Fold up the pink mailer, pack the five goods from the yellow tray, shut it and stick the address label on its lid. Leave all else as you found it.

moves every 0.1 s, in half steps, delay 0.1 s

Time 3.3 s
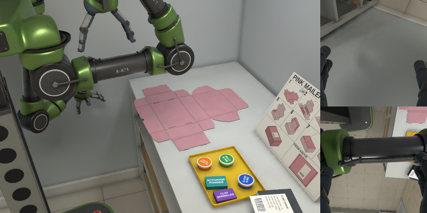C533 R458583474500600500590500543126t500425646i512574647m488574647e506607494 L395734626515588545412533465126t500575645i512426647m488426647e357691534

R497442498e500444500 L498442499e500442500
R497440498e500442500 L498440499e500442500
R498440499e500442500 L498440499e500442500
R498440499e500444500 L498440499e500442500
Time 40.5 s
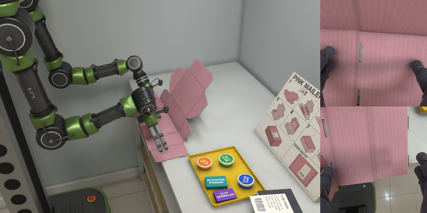C533 R488713522522597493531486406126t500426646i512574647m488573646e401672486 L484721590529595510526503403121t500570645i512432647m488431646e378672591

R463518557490476524500t500497499 Lm500524504
R464516539493480519500
hold
R493502507500496504500
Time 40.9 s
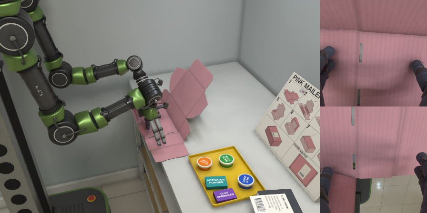C533 R482715530511599489544485411126t500424645i512574647m488573646e405671489 L483721590529595510526503403121t500570645i512432647m488431646e378672591

R515492491503506495500 Lt500486504
R532486475505514489500 Lm500524505
R539482460506518483500 Lm500525505
R536482449507518481500 Lt500485504
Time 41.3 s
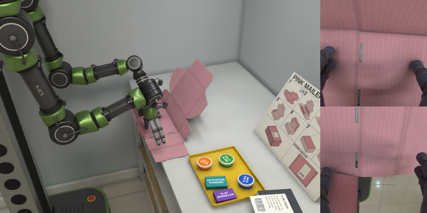C533 R485714528514598490540485409126t500424645i512574647m488573646e405671488 L483721590529595510526503403121t500570645i512432647m488431646e378672591

R528484442509518482500t500501500
R519486439510516480500 Lt500485503
R514486436510516480500 Lm500526505
R508490441509512482500
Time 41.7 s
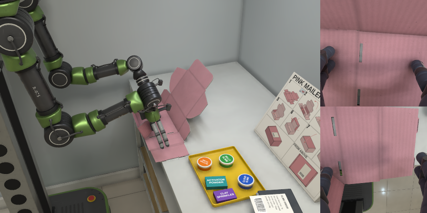C533 R489712520522597493531486406126t500425645i512574647m488573646e400672485 L483721590529595510526503403121t500569645i512432647m488430646e378672591

R505492458 Lm500527505
hold
R502498492501502498500
R501500498 Lm500528505
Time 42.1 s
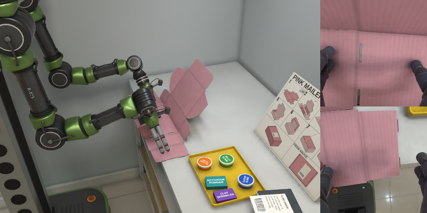C533 R490711514528596495526488404126t500425645i512574647m488573646e396673484 L483721590529595510526503403120t500569645i512432647m488431646e378672591

hold
hold
R539502479497510505500 Lm500528505
R579502459495522511500
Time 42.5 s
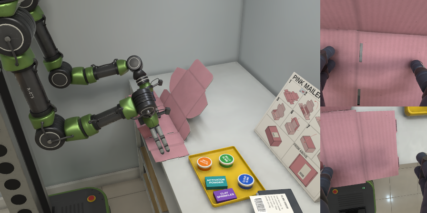C533 R492711512527596494524487404126t500425645i512574647m488573646e397673484 L483721590529595510525503403120t500569645i512432647m488431646e378672591

R615500444493530519500 Lt500487504m500528505
R630500442492532521500 Lm500528505
R639502461490524524500
R641504488490516524500
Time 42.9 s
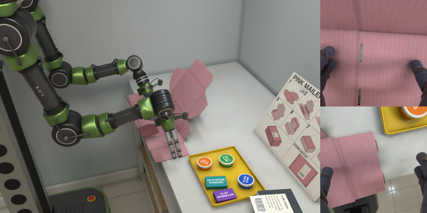C533 R509711504516598488511486402126t500425645i512574647m488573646e417669485 L483721590529595510525503403119t500568646i512432647m488432647e378672591

R634506519494508525500
R613508541499504521500 Lm500528504
R567512560509500512500 Lt500488503
R517512567518500504500
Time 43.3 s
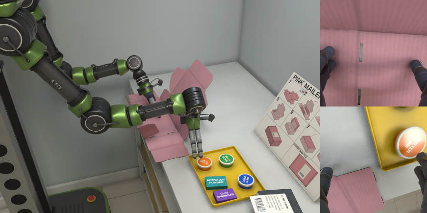C533 R527713508504599486510486401126t500425645i512574647m488573646e441657489 L483721590529595510525503403119t500568646i512432647m488432647e378672591

R467506550519500500500
R434494523514500497500
R416488502509500496500
R409486495503502495500
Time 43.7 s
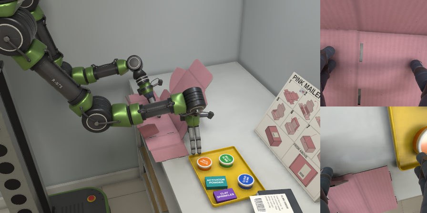C533 R520713514504600494509494401126t500425645i512574647m488573646e434661489 L483721590529595510525503403119t500568646i512432647m488432647e378672591

R405488505501506491500t500500501 Lt500489503
R405490521497510486500
R409494540494514480500
R419498556494518475500 Lm500528504
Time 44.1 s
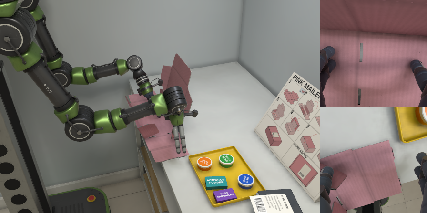C533 R504711517512599493503492400126t500426646i512574647m488573646e417668488 L483721590529595510525503403119t500569646i512432647m488432647e378672592

R431504570495522474500t500499499
R445510579495524474500 Lt500489502
R463520583497526475500 Lm500528504
R480526582500526477500t500498499
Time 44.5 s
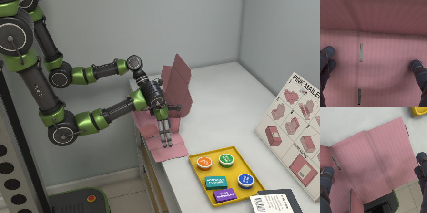C533 R497712527523597488491490401126t500426646i512574647m488573646e403672488 L483721590529595511525503403119t500569645i512432647m488432647e378672591

R496528571501522479500 Lt500489503
R508526556501518484500t500498499
R510518537t500498499
R506510518t500498499 Lt500489503
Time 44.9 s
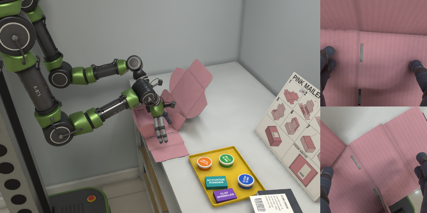C533 R497716537531594485479491403126t500425645i512574647m488573646e401672489 L483721590529595511525503403119t500569645i512432647m488432647e378672591

R496494491501496503500
R490482466500490507500
R490474447502484513500
R497474437499482516500
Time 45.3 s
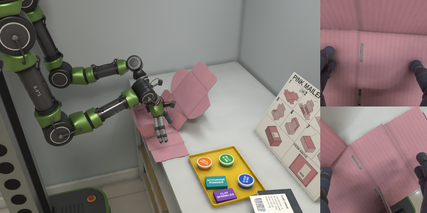C533 R496714534529595486483491402126t500424645i512574647m488573646e400672488 L483721590529595511525503403119t500569645i512432647m488432647e378672591

R509476433499480516500 Lt500489504
R519478432499480516500 Lm500527504
R528482432501482517500t500501501
R530484436501484517500
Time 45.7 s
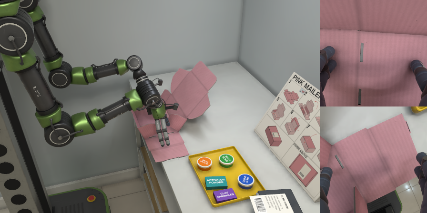C533 R497710523522597489494491401126t500424645i512574647m488573646e404672487 L483721590529595510525503403119t500569646i512432647m488433647e378672591

R524488454502488513500
R514494473
hold
hold
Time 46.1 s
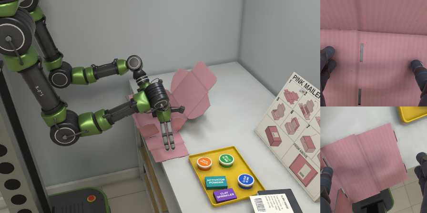C533 R500709517517598491499491400126t500425646i512574647m488573646e408671487 L483721590529595510525503403119t500569646i512432647m488433647e378672592

hold
Lt500490502m500526504
R500502496501500498500
R488506469506496487500
R477512439511490474500
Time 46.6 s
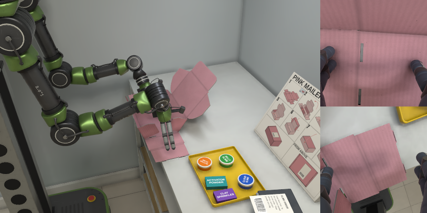C533 R500709517518598491500491400126t500425646i512574647m488573646e407671486 L483721590529595511525503403119t500569645i512432647m488432647e378672591

R463516411518486464500
R457520398518484459500
R449526389519484458500
R439534385520486460500
